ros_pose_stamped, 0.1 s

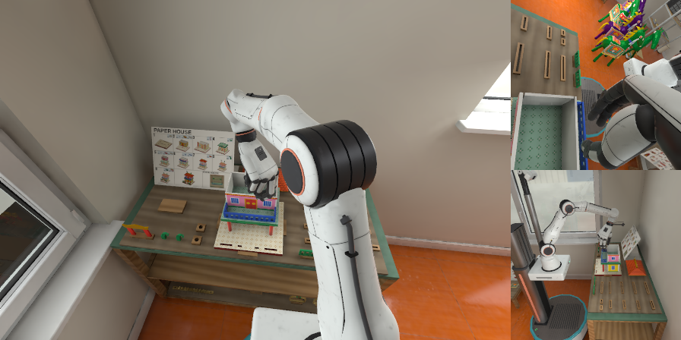R 533 221 1025, -2 23 -97, -59 -79 -18, 37, tips 21 37 176, 34 96 178, 9 96 178, -14 57 93, -30 56 84. Base. Camera 23 167 1615, 71 8 -70, 11 -99 0
pose: {position: {x: 0.5326, y: 0.2214, z: 1.0249}, orientation: {x: -0.944, y: 0.307, z: 0.048, w: 0.108}}
gripper: {position: 0.0373}
thumb: {thumb_x: 0.0214, thumb_y: 0.0369, thumb_z: 0.1762}
index: {index_x: 0.0338, index_y: 0.0955, index_z: 0.1779}
middle: {middle_x: 0.0087, middle_y: 0.0955, middle_z: 0.1776}
ring: {ring_x: -0.0139, ring_y: 0.0571, ring_z: 0.0935}
little: {little_x: -0.0302, little_y: 0.0560, little_z: 0.0843}
base: {forward: 0.0000, left: 0.0000, turn_left: 0.000}

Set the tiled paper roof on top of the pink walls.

pose: {position: {x: 0.5643, y: 0.2167, z: 1.0245}, orientation: {x: -0.981, y: 0.168, z: 0.038, w: 0.087}}
gripper: {position: 0.0370}
thumb: {thumb_x: 0.0216, thumb_y: 0.0374, thumb_z: 0.1761}
index: {index_x: 0.0336, index_y: 0.0953, index_z: 0.1778}
middle: {middle_x: 0.0088, middle_y: 0.0951, middle_z: 0.1777}
ring: {ring_x: -0.0140, ring_y: 0.0570, ring_z: 0.0935}
little: {little_x: -0.0300, little_y: 0.0563, little_z: 0.0836}
